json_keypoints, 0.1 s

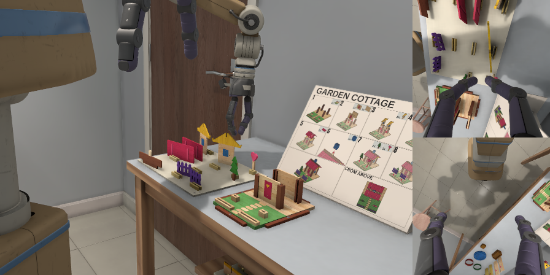R 346 -50 386, 0 0 -100, 0 100 0, 126, tips 0 -74 146, 0 74 147. L 243 641 120, -4 -11 -99, 37 92 -11, 13, tips 0 15 146, 0 -15 147. Base. Camera 536 -445 417, -32 91 -28, 94 34 3
{"right": {"points": [345.9, -50.0, 506.0, 345.7, -123.3, 386.1, 345.7, 22.8, 385.8], "thumb": [0.0, -74.4, 146.1], "index": [0.0, 73.6, 146.7]}, "left": {"points": [247.6, 653.3, 239.3, 249.6, 655.7, 118.2, 237.2, 625.5, 121.9], "thumb": [0.0, 14.9, 146.0], "index": [0.0, -14.6, 146.8]}, "base": [0.0, 0.0, 0.000]}

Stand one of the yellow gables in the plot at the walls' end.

{"right": {"points": [345.8, -49.9, 506.0, 345.5, -123.2, 386.2, 345.5, 22.9, 385.8]}, "left": {"points": [217.1, 678.6, 240.3, 217.8, 681.0, 119.2, 206.8, 649.9, 123.1], "thumb": [0.0, 15.2, 146.4], "index": [0.0, -14.8, 146.9]}, "base": [0.2, -0.1, 0.000]}
